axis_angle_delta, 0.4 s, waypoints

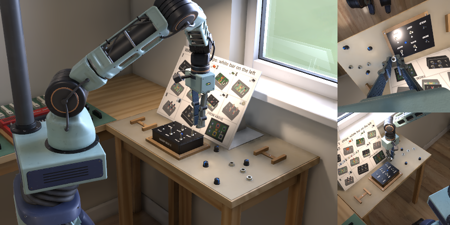R 501 178 919, 0 0 -100, -19 98 0, 16. Base. Camera -163 -1256 1650, 33 85 -41, 93 -36 0

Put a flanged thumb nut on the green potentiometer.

position: -1.1 3.2 -1.6; rotation: 0.01 -0.02 1.00 25.0; gripper: 0.9
base: 0.0 0.0 0.0
